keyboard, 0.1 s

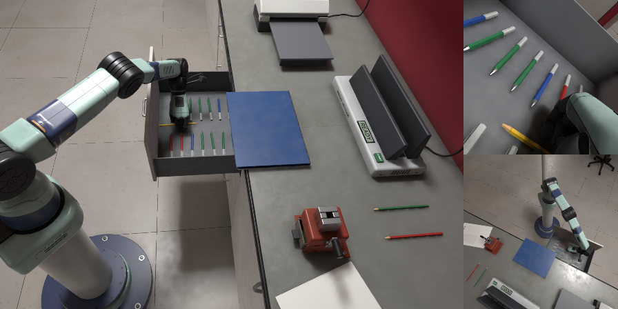R -128 1040 907, 0 100 0, 14 0 -99, 8, tips 18 30 106, 18 63 108, 6 44 74, -10 40 66, -22 39 60. Camera 1044, 6 81 59, 100 -7 0

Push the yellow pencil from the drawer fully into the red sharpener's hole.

> f2
